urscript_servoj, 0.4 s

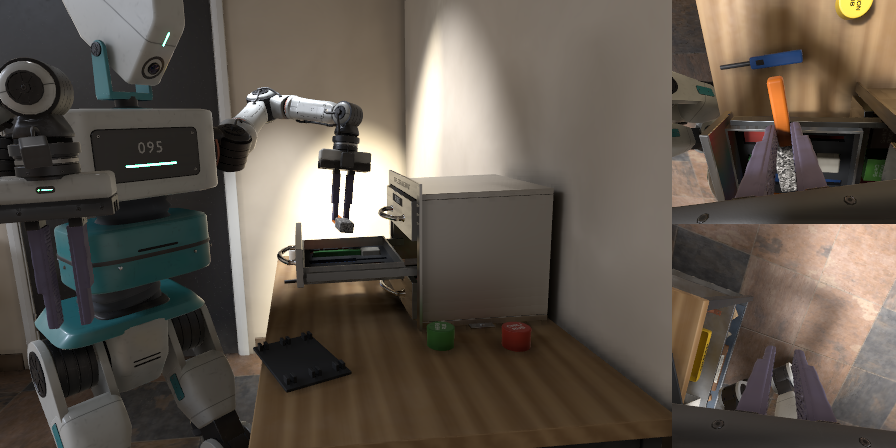R joints 101 56 -87 111 -80 99 87, 419 -252 209, 1 0 -100, -51 -86 0, 22. L joints 60 133 -63 126 -60 80 -40, 189 466 190, 4 -19 -98, 59 80 -14, 17. Torso joints 291. Base. Camera 1031 -428 417, -68 71 -20, 73 69 -4
servoj([1.7697, 0.9742, -1.5120, 1.9379, -1.3913, 1.7341, 1.5127]) # right
rq_move(211) # right
servoj([1.0550, 2.3137, -1.1036, 2.2040, -1.0532, 1.4037, -0.7059]) # left
rq_move(220) # left
set_torso([0.291])
set_base([0.000, 0.000, 0.0000])

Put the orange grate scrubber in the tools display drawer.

servoj([1.7704, 0.9749, -1.5112, 1.9375, -1.3897, 1.7347, 1.5119]) # right
servoj([0.7683, 2.1410, -0.7529, 2.3522, -1.1546, 1.2795, 0.3629]) # left
rq_move(237) # left
set_base([0.000, 0.000, -0.0002])
